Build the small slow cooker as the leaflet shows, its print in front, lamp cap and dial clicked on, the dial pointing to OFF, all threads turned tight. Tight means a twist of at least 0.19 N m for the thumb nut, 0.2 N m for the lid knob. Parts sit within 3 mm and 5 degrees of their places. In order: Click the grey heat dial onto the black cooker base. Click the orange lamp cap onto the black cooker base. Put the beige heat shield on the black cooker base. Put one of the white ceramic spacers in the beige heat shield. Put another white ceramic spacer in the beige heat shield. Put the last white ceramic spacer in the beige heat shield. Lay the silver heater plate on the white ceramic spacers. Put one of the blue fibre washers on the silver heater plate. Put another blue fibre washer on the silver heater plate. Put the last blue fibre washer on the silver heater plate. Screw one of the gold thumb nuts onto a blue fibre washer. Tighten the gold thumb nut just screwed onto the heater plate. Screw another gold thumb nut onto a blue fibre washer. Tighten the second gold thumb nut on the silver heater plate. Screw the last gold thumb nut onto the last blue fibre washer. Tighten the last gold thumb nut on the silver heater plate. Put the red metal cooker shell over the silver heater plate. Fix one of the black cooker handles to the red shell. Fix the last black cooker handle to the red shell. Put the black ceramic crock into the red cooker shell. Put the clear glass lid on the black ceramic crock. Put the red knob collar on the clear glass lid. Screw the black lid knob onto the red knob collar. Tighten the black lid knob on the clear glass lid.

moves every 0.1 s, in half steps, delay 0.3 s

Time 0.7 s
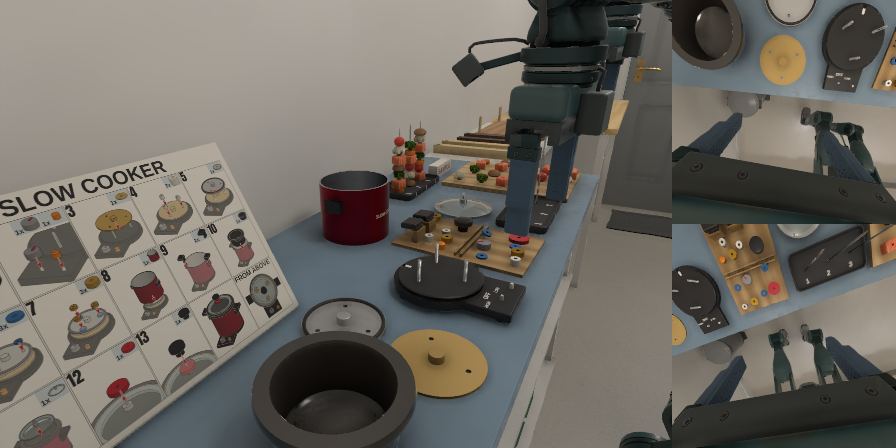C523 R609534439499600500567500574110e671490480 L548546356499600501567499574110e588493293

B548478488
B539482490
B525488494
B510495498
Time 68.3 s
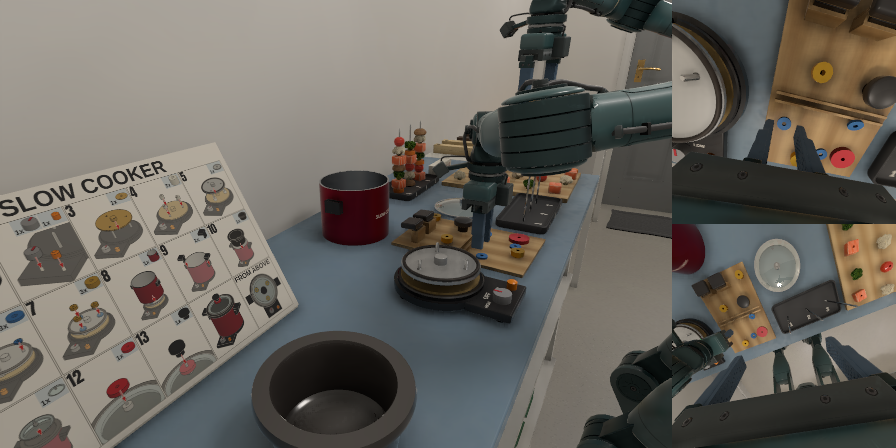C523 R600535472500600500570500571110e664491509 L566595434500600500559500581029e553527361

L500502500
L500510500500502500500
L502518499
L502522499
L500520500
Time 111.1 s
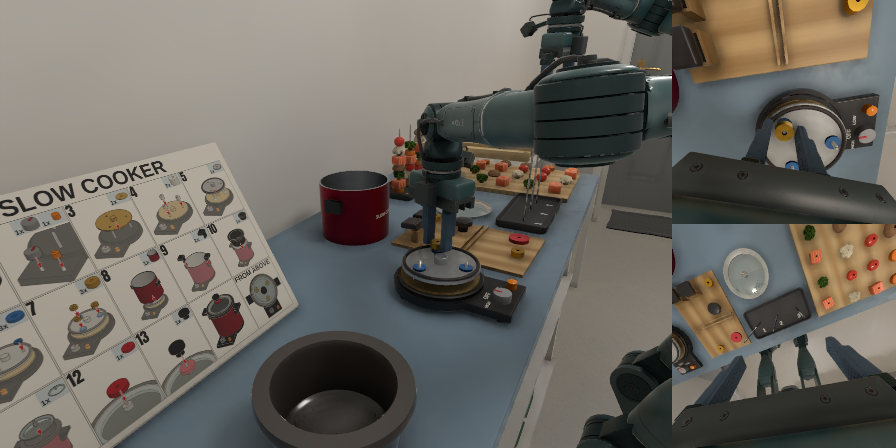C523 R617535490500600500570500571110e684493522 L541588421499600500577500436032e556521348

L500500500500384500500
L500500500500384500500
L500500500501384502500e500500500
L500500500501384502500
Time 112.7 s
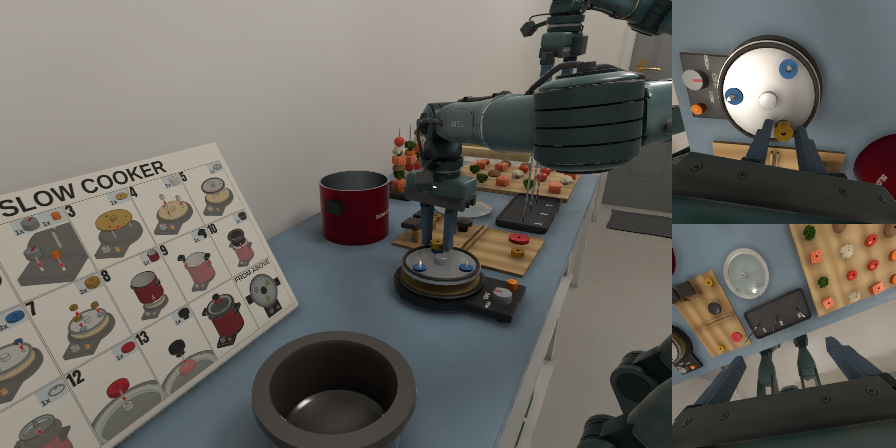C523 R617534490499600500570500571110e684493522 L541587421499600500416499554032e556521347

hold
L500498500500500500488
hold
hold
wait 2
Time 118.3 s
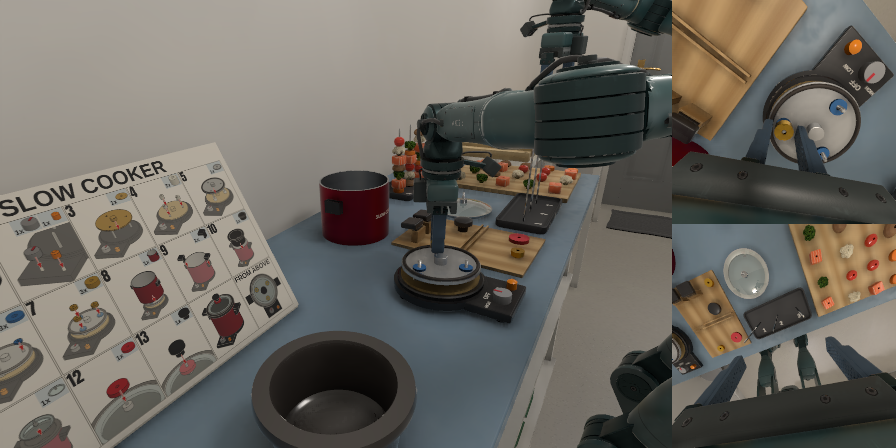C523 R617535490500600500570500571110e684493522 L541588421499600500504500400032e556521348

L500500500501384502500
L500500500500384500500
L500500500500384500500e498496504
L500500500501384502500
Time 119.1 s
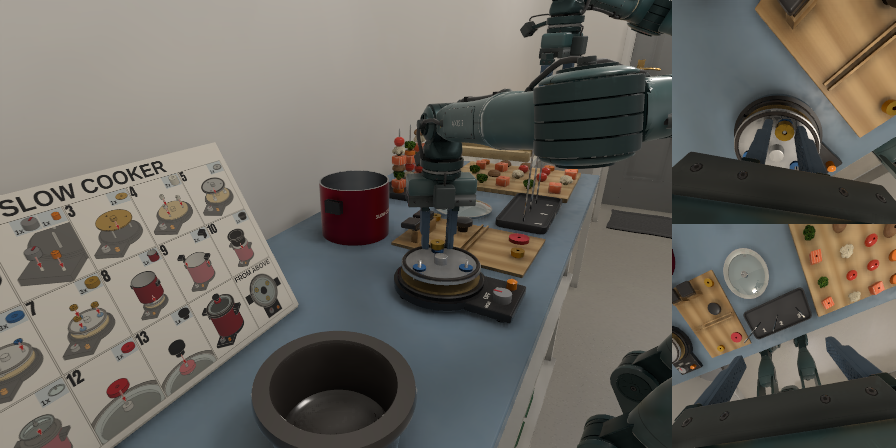C523 R617535490500600500570500571110e684493522 L541588421499600500599501516032e556521347

L500500500501384502500
L500500500501384502500
L500500500500384500500e500500500
L500500500501384502500
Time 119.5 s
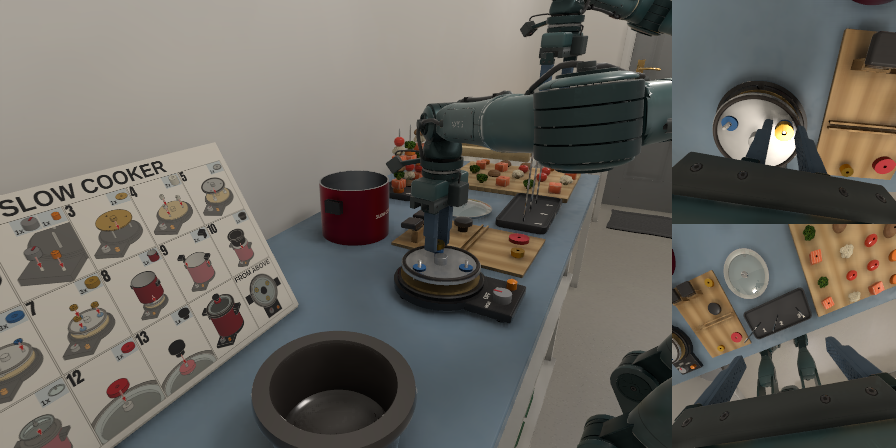C523 R617535490500600500570500571110e684493522 L541588421499600500553501585032e556521347

L500500500501384502500
L500502500501384502500e498496501
L500500500501384502500
L500498500501392502500
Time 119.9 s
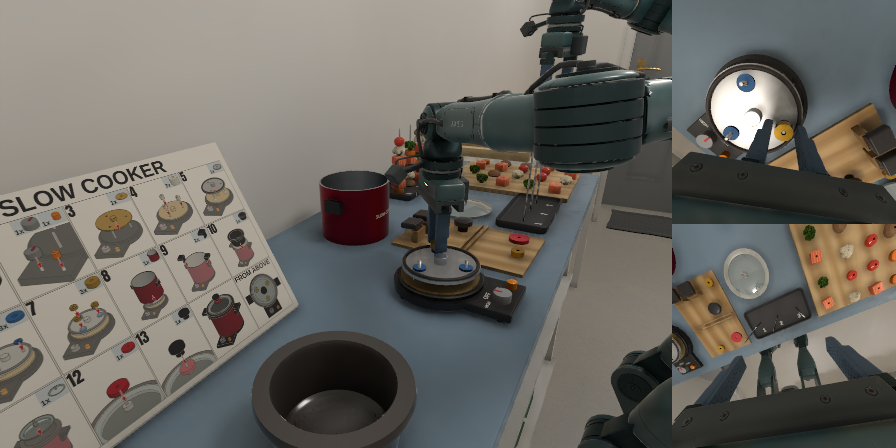C523 R617535490500600500570500571110e684493522 L541588421499600500472500596032e556522347

L500498500500430500500
hold
L500500500500496500500
hold
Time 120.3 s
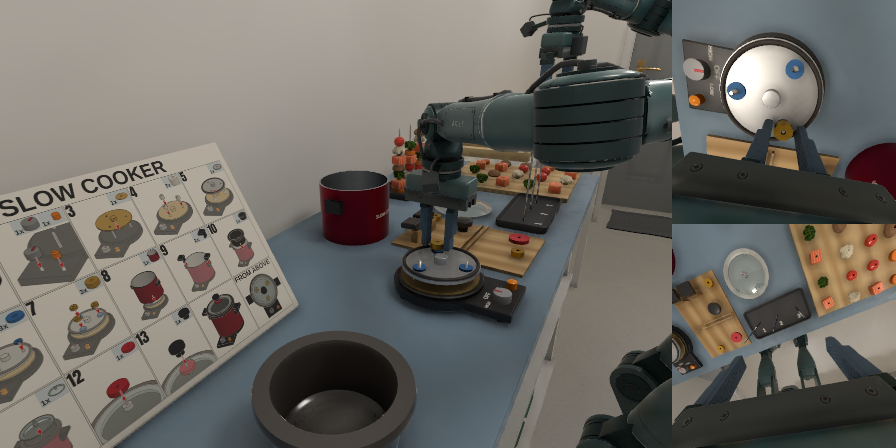C523 R617535490500600500570500571110e684493522 L541588421499600500412499548032e556522347

L500500500500500500488
hold
hold
L498500501500500500494
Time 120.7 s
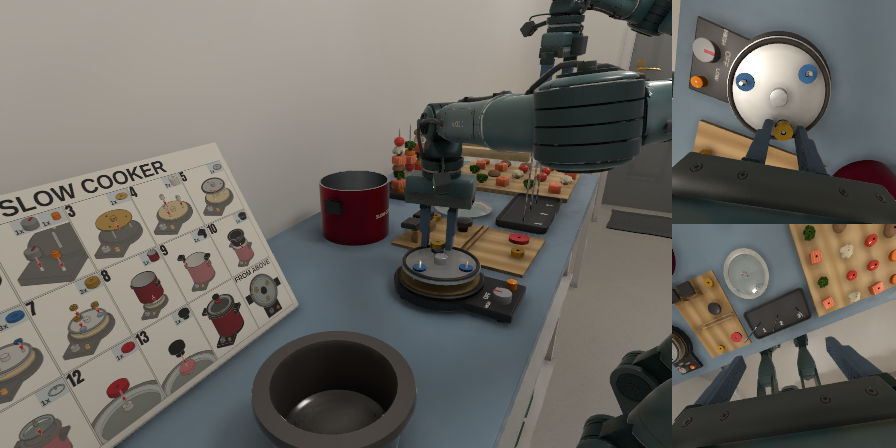C523 R617535490500600500570500571110e684493522 L541588421499600500410499543031e556522347

L498502501500508500500
L498502501500550500500
L498504501500596500500
L500506500501618497500
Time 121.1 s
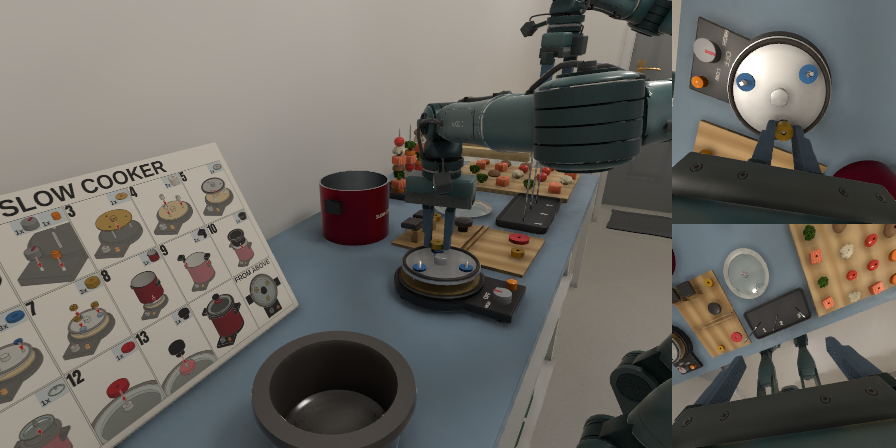C523 R617535490500600500570500571110e684493522 L541588421499600500410500544023e556522348

L500508500499622498500e500498500
L500508500499622498500e499496503
L500508500499620498500e499498503
L500510500499618498500e499502503
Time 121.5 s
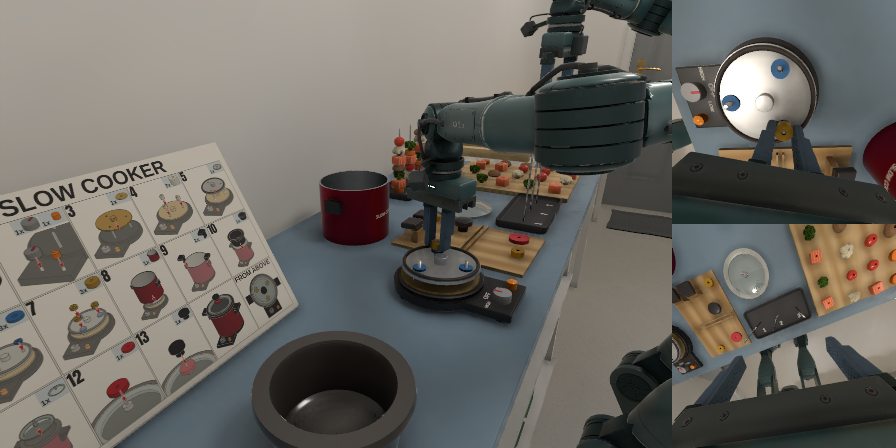C523 R617535490499600500570500571110e684493522 L541588421499600500456499590023e556522347

L500510500496618498500e498498504
L500510500496618498500
L500510500496618498500
L500508500499618498500
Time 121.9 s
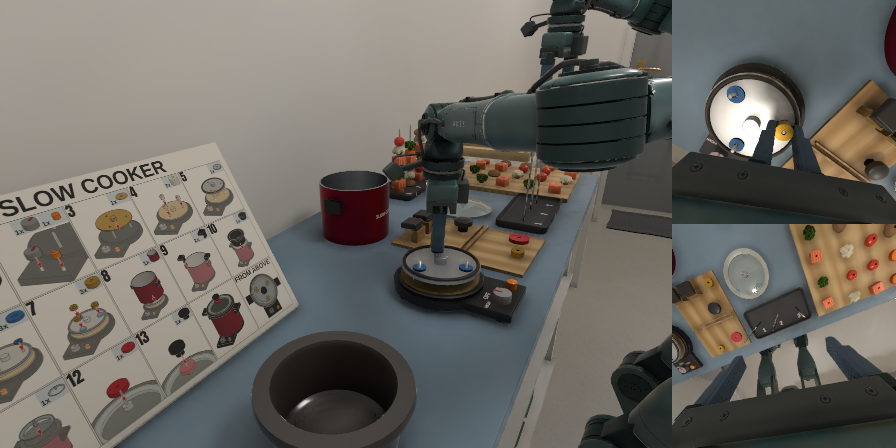C523 R617535490499600500570500571110e684493522 L541588421499600501549500587023e556521347

L500508500499620498500
L499508498499618498500e499498503
L499508498499618498500e498492504
L499508498499618498500
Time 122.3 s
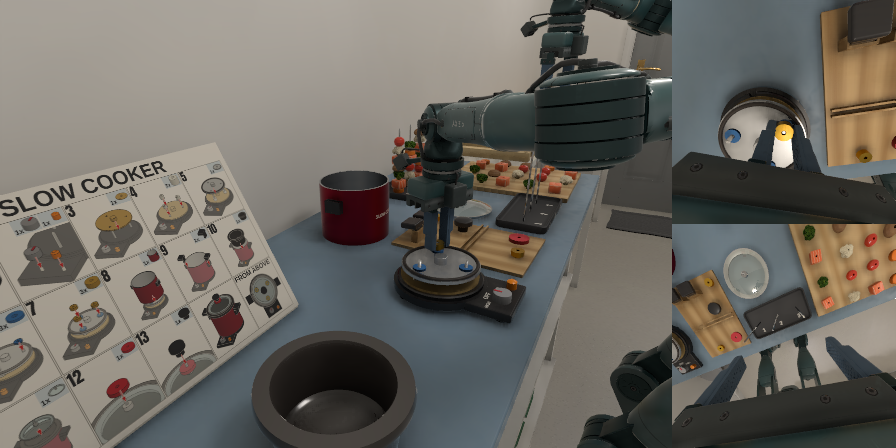C523 R617535490499600500570500571110e684493522 L541588421499600500595501531023e556522347

L499508498497618499500
L499508498497618499500
L497508499497618499500
L497508499499618498500
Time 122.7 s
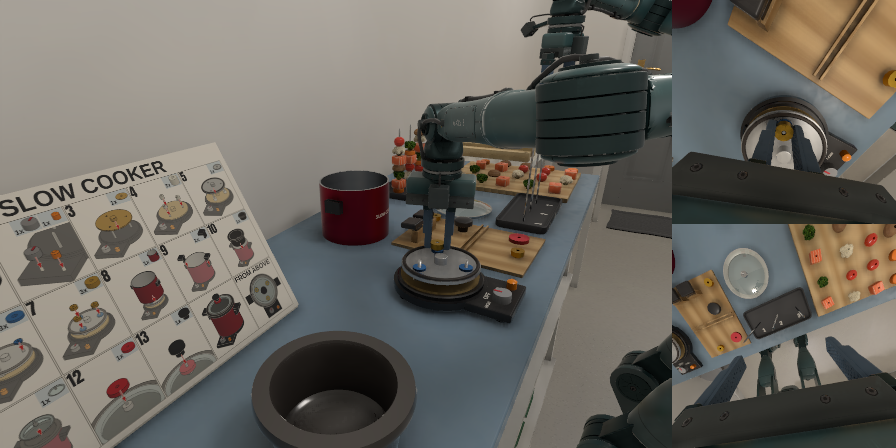C523 R618535490499600500570500571110e684493522 L541588421499600501586501449023e556521347

L497508499499618498500e498494504
L497508499499618498500
L497508499497612499500
L497508499497574499500
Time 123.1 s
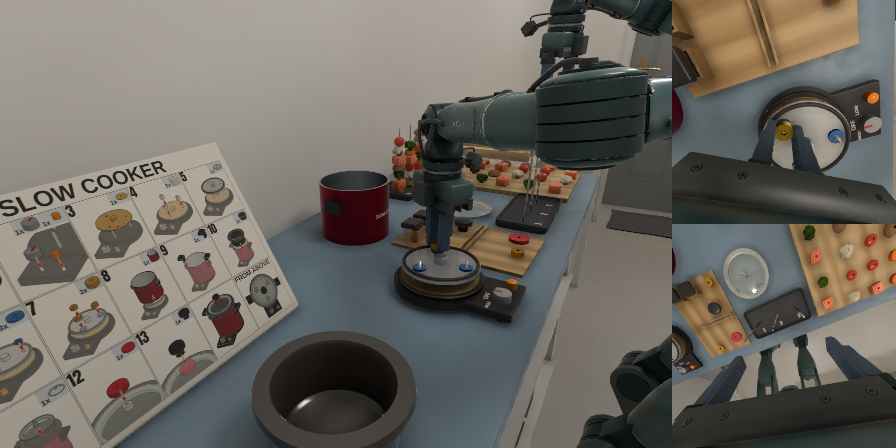C523 R618534490499600500570500571110e684493522 L541588421499600501519501402023e556521347

hold
L500508500500508500500
hold
L500508500500504500510
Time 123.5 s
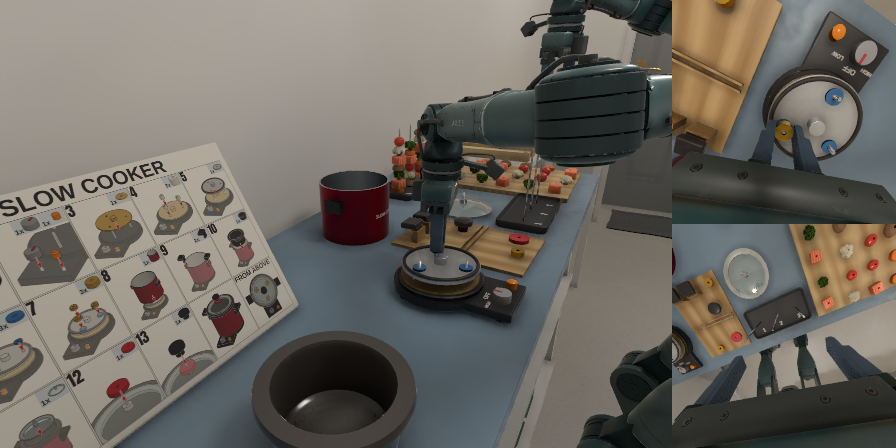C523 R617535490499600500570500571110e684493522 L541588421499600500459500409023e556520348

L500504500500504500508
L500500500
hold
hold
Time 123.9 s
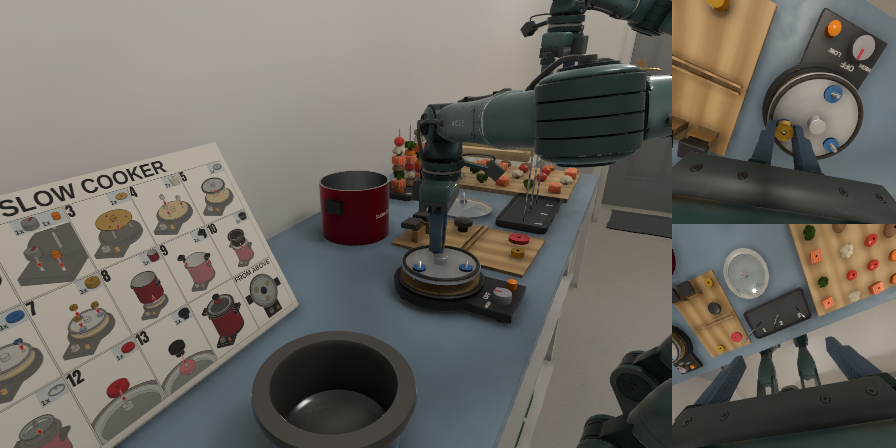C523 R617535490500600500570500571110e684493522 L541589421499600500457500410031e556521348

hold
L501482502
L507466503500494500500
L515468505500468500500
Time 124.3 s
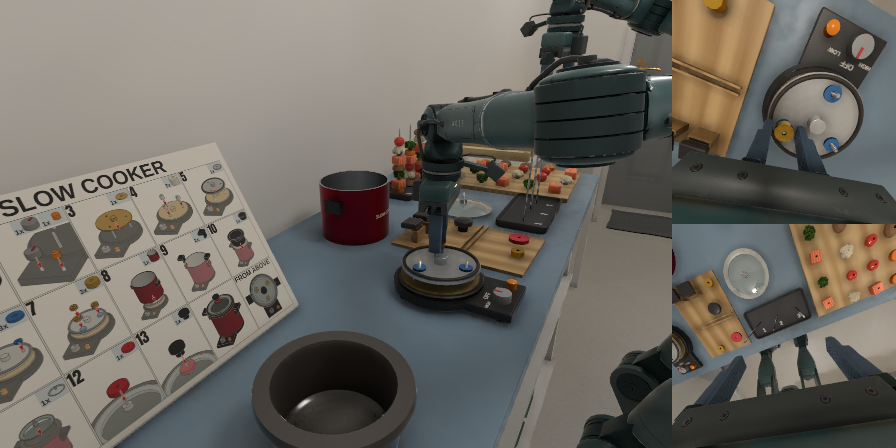C523 R617535490500600500570500571110e684493522 L541588421499600500457500410031e556520348

L526484507500440500500
L533496510498422501500
L535502510498414501500e495498510
L535504510500412500500e497496507
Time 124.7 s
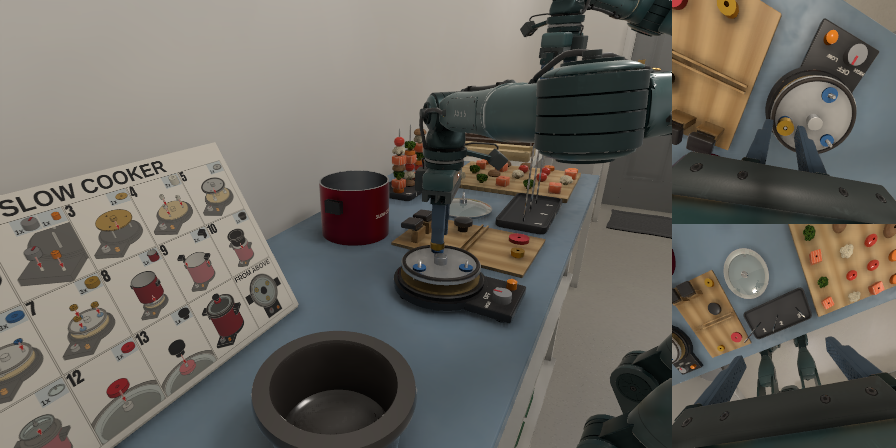C523 R617535490500600500570500571110e684493522 L543583421499600500471500404031e556519347

L537502509500412500500e497496507
L538504511500414500500
L538504511500412500500
L538504511500412500500
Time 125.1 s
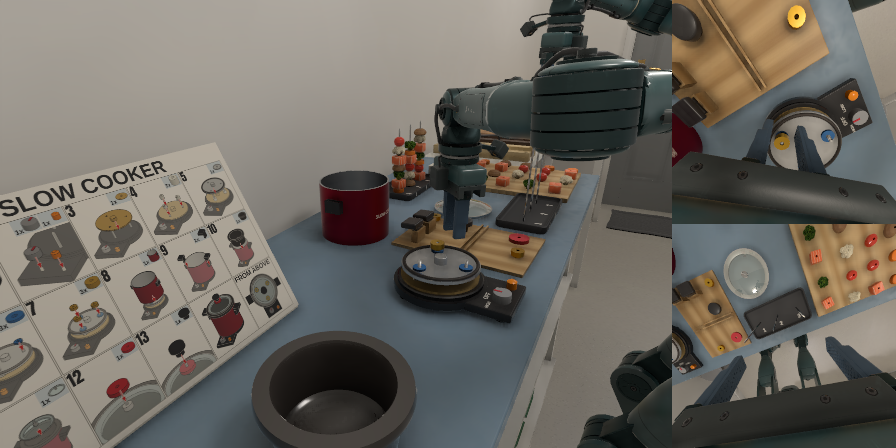C523 R617535490500600500570500571110e684493522 L551583424499600500532500405031e555519349

L538502511500412500500
L538502511498412501500e494498513
L538504511498414501500e495498515
L538504511501414502500e496500517
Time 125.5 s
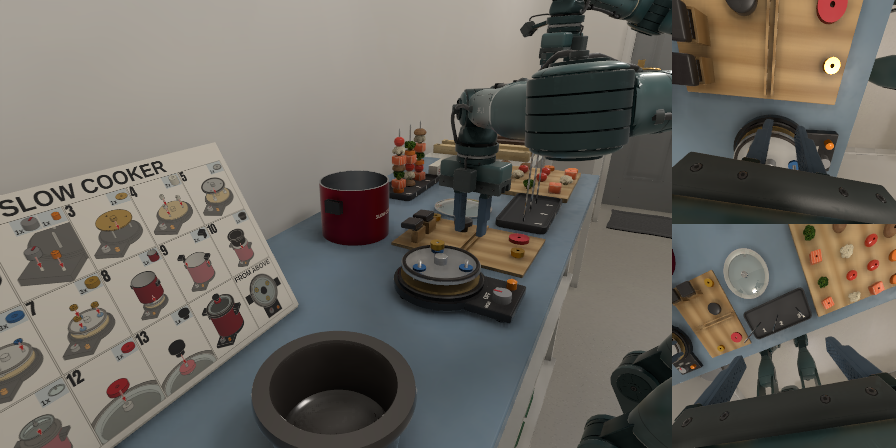C523 R617535490500600500570500571110e684493522 L559584426500600500582500443031e555520351

L538504511501412502500
L537502509500412500500
L535502510500412500500
L534504511501412502500
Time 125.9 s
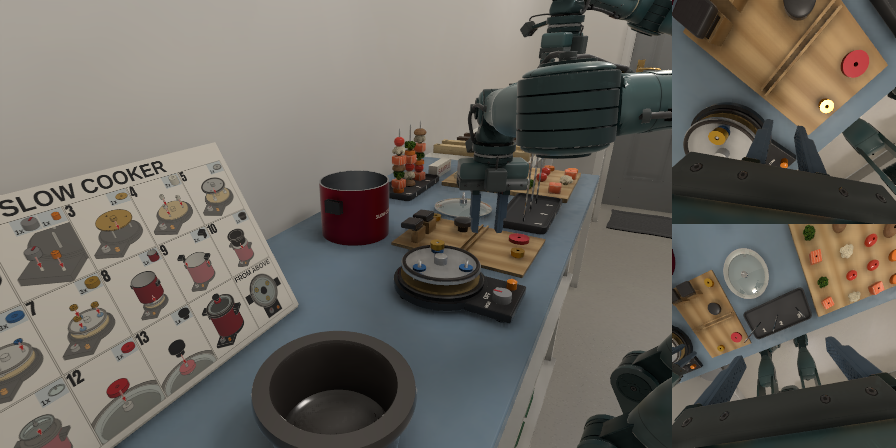C523 R617535490500600500570500571110e684493522 L568584428500600500600500510031e554520355

L533508510501412502500e497504521
L530508509500412500500e497500521
L527510509500414500500
L529518508500426500500
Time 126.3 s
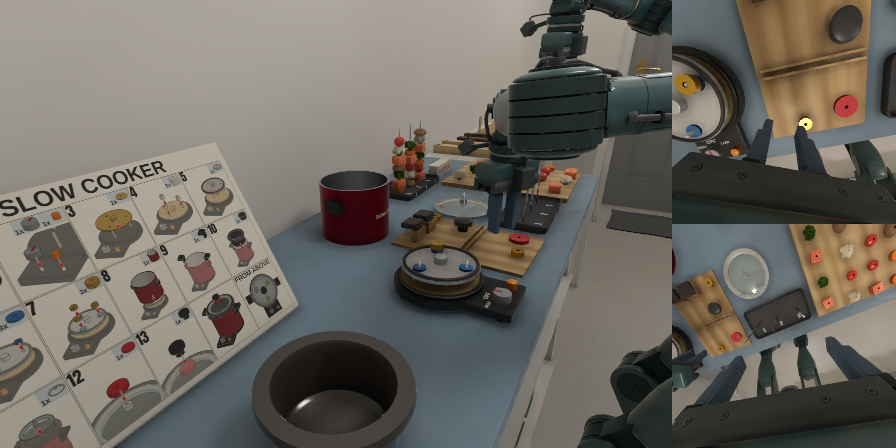C523 R617535490500600500570500571110e684493522 L575585430500600500579500561031e553521359

L529528508501440502500
L523536506500466500500
L514536503500488500500
L506524501
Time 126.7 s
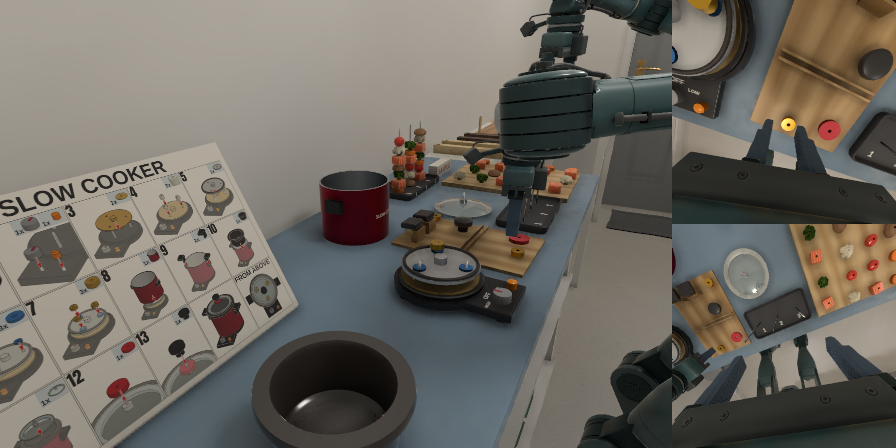C523 R617535490500600500570500571110e684493522 L582589432500600500529500596031e553524363

hold
L500500500500500500500
hold
L500500500
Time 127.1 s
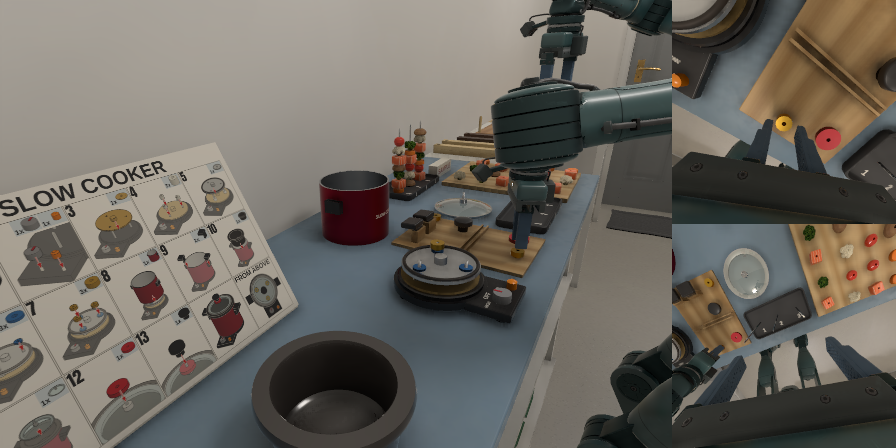C523 R617535490500600500570500571110e684493522 L584594433500600500523500597031e553526365

L500510500
L500522500
L500526500
L500522500
L500512500
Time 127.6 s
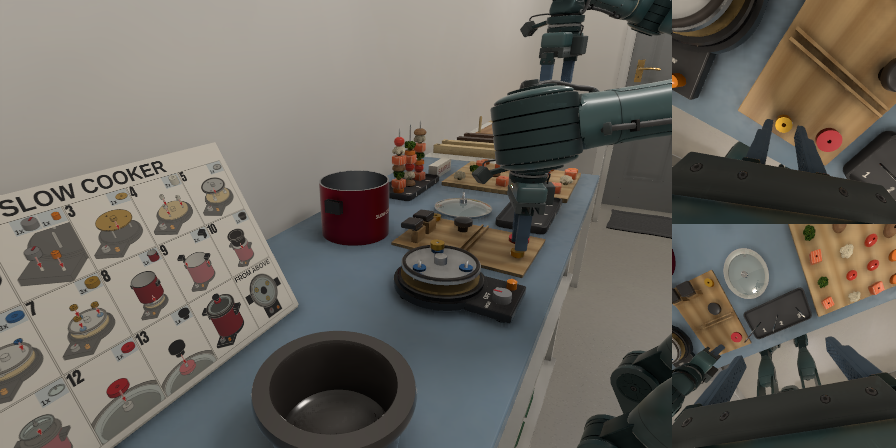C523 R617535490500600500570500571110e684493522 L584597433500600500523500597031e553527365

L500504500
hold
L500500500500500500469
hold
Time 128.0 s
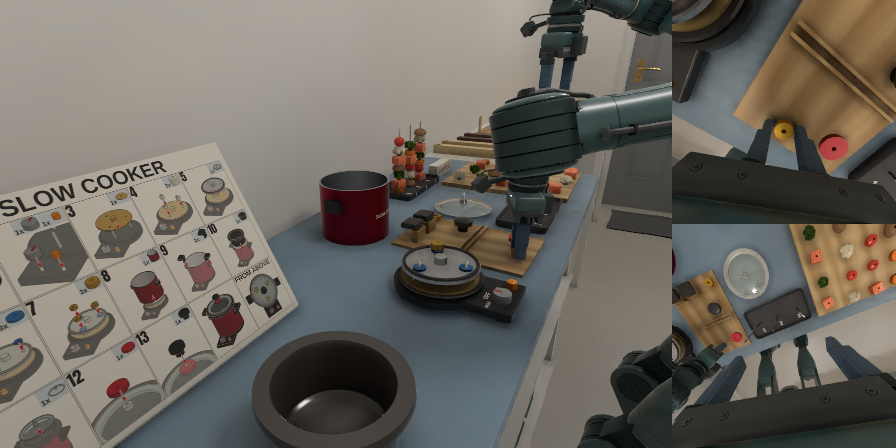C523 R617535490500600500570500571110e684493522 L584599433500600500523500597031e553529365

hold
hold
hold
hold
L499482498
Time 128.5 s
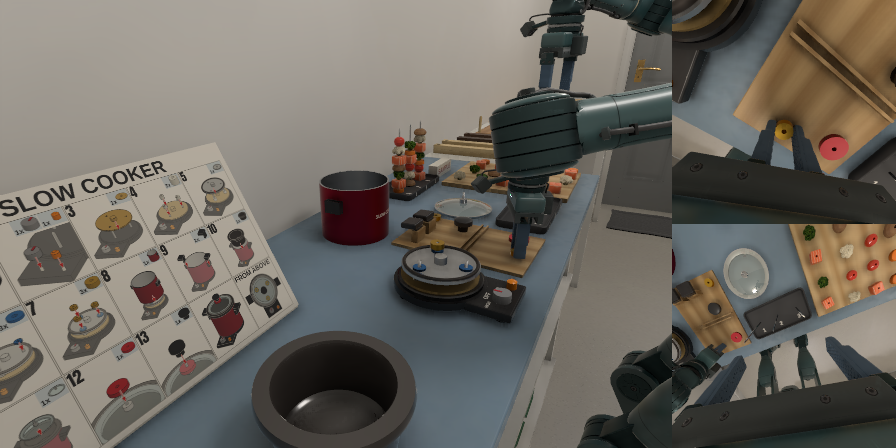C523 R617535490500600500570500571110e684493522 L584599433500600500523500597023e553529365

L495462496
L472448480
L448448457e508464435
L430458443500498500500
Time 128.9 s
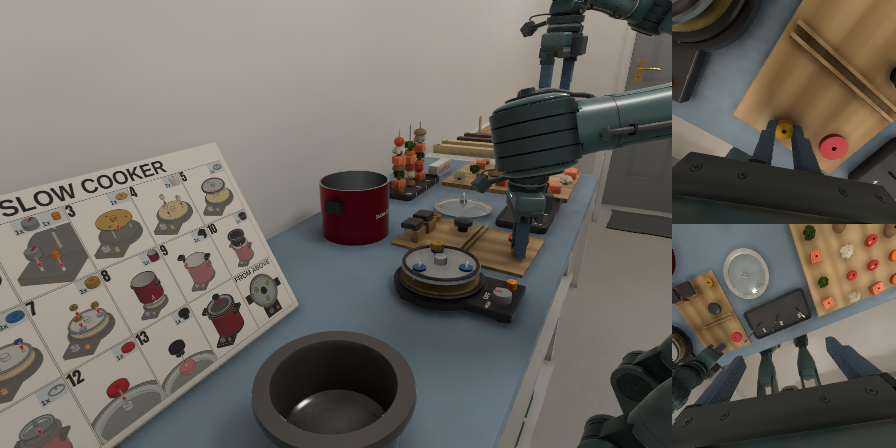C523 R617535490500600500570500571110e684493522 L584597433500600500523500597022e553527364

L424470438
L420474435499498498500
L419474434
L420476435
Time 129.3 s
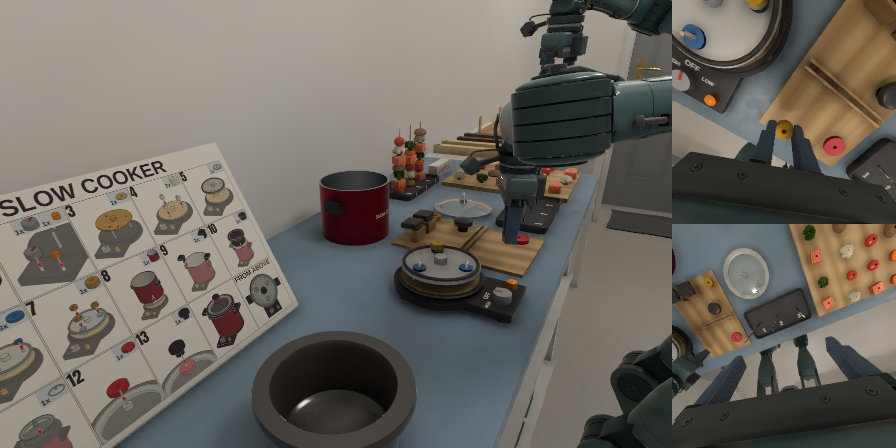C523 R617535490500600500570500571110e684493522 L572587423500600500523500597022e556521348

L423478440
L442482454500498500500
L460488468
L480494484
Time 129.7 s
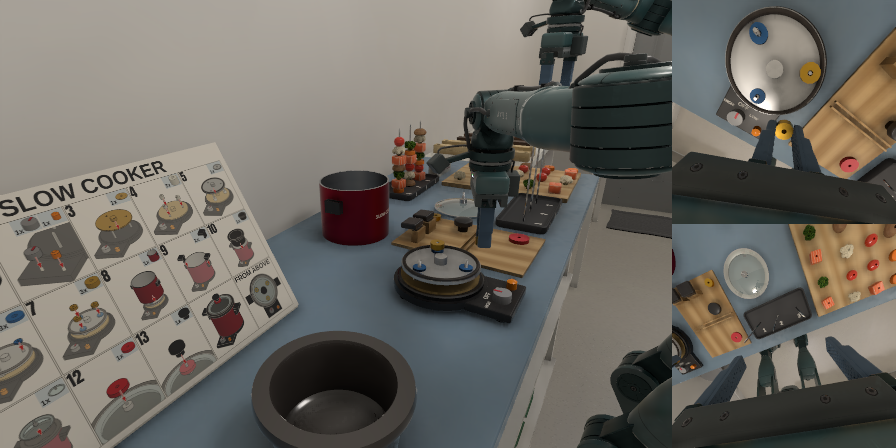C523 R617535490499600500570500571110e684493522 L555582410500600500522500598022e562520334

hold
hold
hold
hold
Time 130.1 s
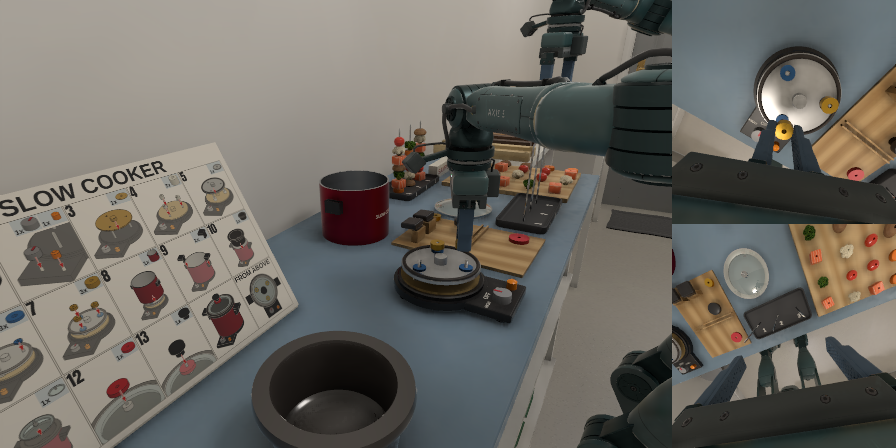C523 R617535490500600500570500571110e684493522 L547580404500600500521500598022e564520331

L508506497
L512514497
L509518496
L506520498
L502518499
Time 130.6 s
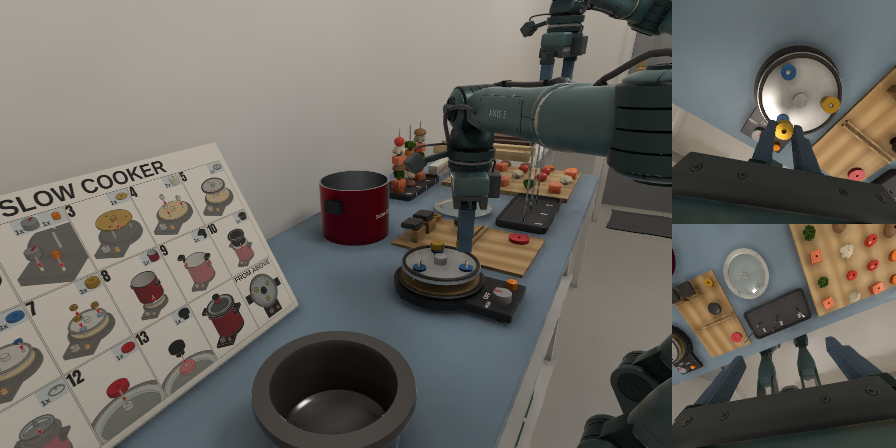C523 R617535490500600500570500571110e684493522 L549581404500600500521500598022e564520330

L500516500
L500516500
L500516500
L500510500
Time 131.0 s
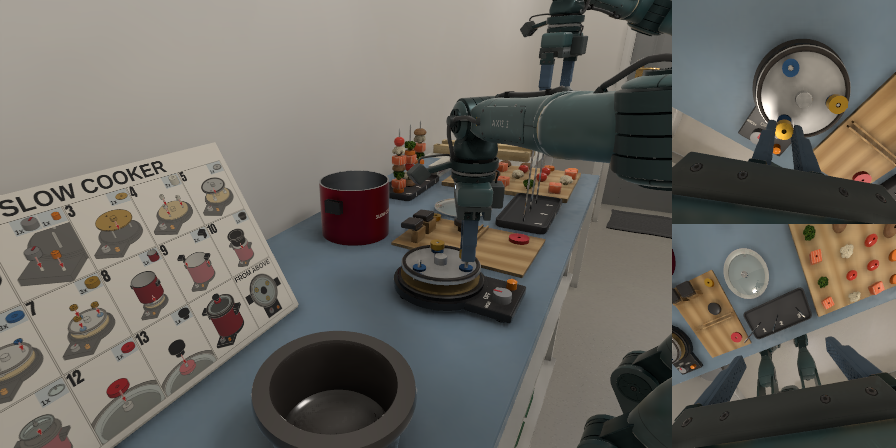C523 R617535490500600500570500571110e684493522 L549585403500600500521500598022e564520330

hold
hold
L500504500500550500500
L500504500500598500500
L500504500502622499500
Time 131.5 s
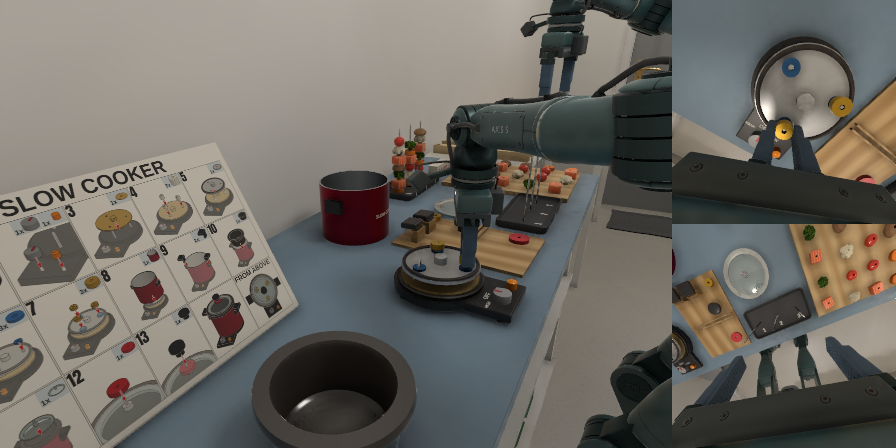C523 R617535490499600500570500571110e684493522 L549586403500600500521500598022e564521330

L500504500502622499500e498496501
L500504500501620497500
L501504502501616497500
L501504502501614497500
